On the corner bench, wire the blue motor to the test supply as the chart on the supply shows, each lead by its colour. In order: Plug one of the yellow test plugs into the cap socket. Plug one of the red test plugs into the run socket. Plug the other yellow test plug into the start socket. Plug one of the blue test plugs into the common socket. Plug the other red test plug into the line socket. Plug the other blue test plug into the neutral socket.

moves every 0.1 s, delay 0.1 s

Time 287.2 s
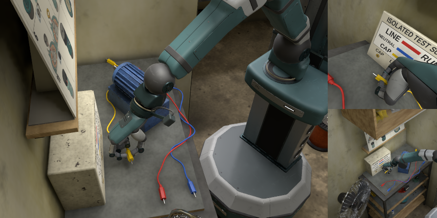C548 R478687373512597480404506472000t518535605i519557608m506545563e564596439

R502499496493516491500
R502499496493516491500
R502500496493516491500
R502500496494516491500
R501500496494516492500
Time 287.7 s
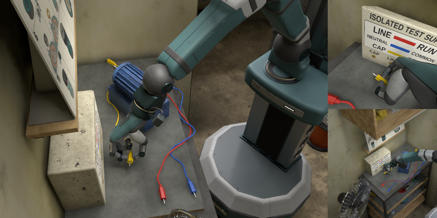C548 R479687370519590461402521502000t518535605i519557608m506545563e564597438

R501500496494516492500
R502500496494516492500
R502500495494516491500
R502499495494517491500
R502499495495517492500
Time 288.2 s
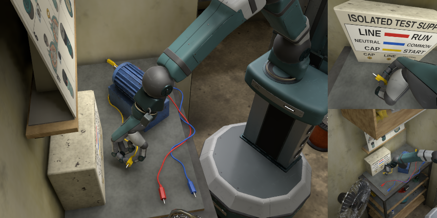C548 R480686367519582446411537526000t518535605i519557608m506545563e563598437

R502499495495516492500
R502500495495517492500
R502500495495517492500
R503500495495517492500
R503500495496517492500
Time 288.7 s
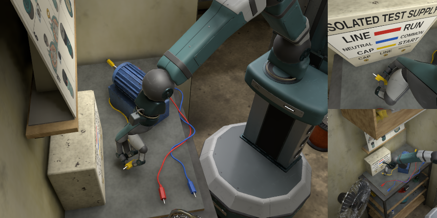C548 R481686363511574434429553547000t518535605i519557608m506545563e563598435

R503500495496517492500
R503499495496517492500
R503499494496518492500
R503499494496518493500
R503499494497517493500
